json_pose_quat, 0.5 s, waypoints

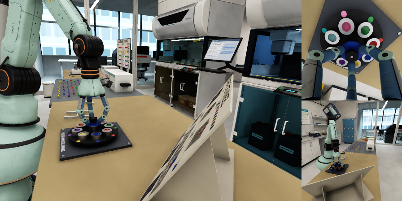R 151 -283 83, 1 -1 -100, -19 -98 1, 37, tips 0 -27 147, 23 13 147, -23 13 146. Base. Camera -86 -878 328, 63 73 -27, 76 -65 4
{"arm": {"position": [0.151, -0.283, 0.083], "rotation": [0.005, 0.995, -0.097, 0.003], "gripper": 0.037, "thumb": [0.000, -0.027, 0.147], "index": [0.023, 0.013, 0.147], "middle": [-0.023, 0.013, 0.146]}, "base": [0.000, 0.000, 0.000]}

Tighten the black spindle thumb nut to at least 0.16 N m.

{"arm": {"rotation": [0.003, 0.899, 0.439, 0.002], "index": [0.022, 0.013, 0.146], "middle": [-0.022, 0.014, 0.147]}}
